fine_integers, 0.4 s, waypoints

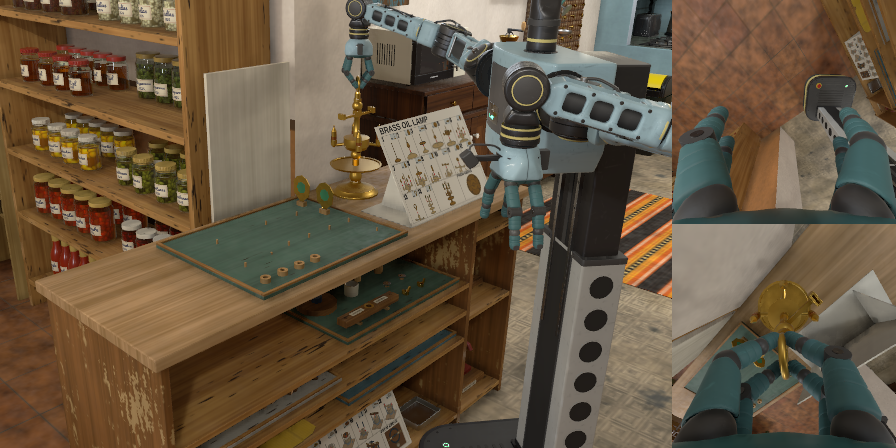R 307 -703 351, 0 0 -100, -100 9 0, 1, tips 18 -10 130, 19 7 130, -19 11 131, -19 -6 130. L 264 428 335, 0 0 -100, 0 -100 0, 112, tips 19 66 131, 19 -66 131, -19 -66 131, -19 66 131. Base. Camera 700 1420 751, -14 -92 -37, -99 15 1
30675,-70267,35099,-21178,23169,-17,55,1766,-1017,12989,1857,657,13014,-1857,1076,13071,-1857,-576,13006,26366,42759,33548,-31407,-4,39,11170,1857,6610,13104,1857,-6610,13103,-1857,-6610,13103,-1857,6612,13102,0,0,0

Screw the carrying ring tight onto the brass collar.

30703,-70138,35239,-21839,22541,22,579,1790,-1344,13007,1857,1008,13039,-1857,1426,13094,-1857,-946,13031,26307,42781,33556,-31409,-4,19,11170,1857,6611,13104,1857,-6610,13103,-1857,-6610,13103,-1857,6615,13101,23,12,0
